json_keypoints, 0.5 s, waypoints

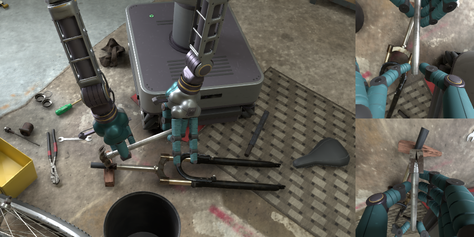R 475 -362 153, -4 24 -97, -99 -17 0, 15, tips 0 -23 231, 37 22 234, 0 20 234, -37 19 234. L 452 -182 201, 4 -25 -97, -99 -17 0, 24, tips 0 27 232, 37 -162 209, 0 -24 235, -37 -159 211. Camera 1372 -420 1402, -62 18 -76, 20 98 7
{"right": {"points": [480.1, -390.7, 269.6, 492.7, -359.3, 153.1, 457.8, -365.3, 153.1], "thumb": [0.0, -23.5, 231.3], "index": [36.8, 21.6, 234.2], "middle": [0.0, 20.3, 234.3], "ring": [-36.8, 19.4, 233.9]}, "left": {"points": [446.6, -151.7, 317.4, 430.5, -185.3, 201.3, 473.4, -177.8, 201.3], "thumb": [0.0, 27.4, 231.9], "index": [36.8, -161.9, 208.8], "middle": [0.0, -24.4, 234.6], "ring": [-36.8, -159.0, 211.3]}}

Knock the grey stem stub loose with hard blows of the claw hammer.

{"right": {"points": [478.8, -390.6, 269.9, 486.2, -360.6, 153.5, 465.5, -364.1, 153.1], "thumb": [0.0, -5.8, 224.1], "index": [36.9, 10.6, 230.3], "middle": [0.0, 9.3, 230.3], "ring": [-36.9, 10.9, 230.7]}, "left": {"points": [446.8, -151.6, 317.4, 441.0, -183.3, 201.3, 462.9, -179.5, 201.3], "thumb": [0.0, 11.0, 226.3], "index": [36.9, -156.8, 213.1], "middle": [0.0, -1.6, 226.0], "ring": [-36.9, -157.6, 212.8]}}
